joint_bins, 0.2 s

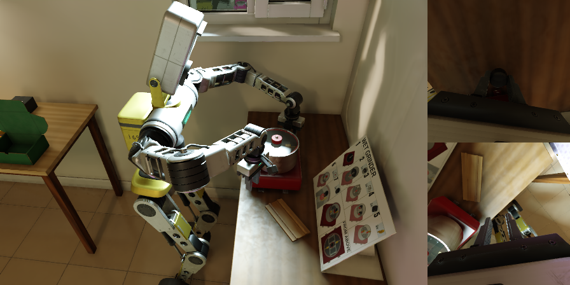R joints 128 38 -122 119 -67 71 96, 368 -140 222, 0 0 -100, -46 -89 0, 30. L joints 70 56 -82 86 -101 80 100, 480 331 53, 0 0 -100, 94 -34 0, 35. Torso joints 421. Base. Camera 448 -844 1012, -21 73 -65, 97 23 -6

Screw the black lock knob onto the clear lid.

128 128 128 128 128 128 128 70 135 127 131 133 131 139 138 58 128 128 128 128
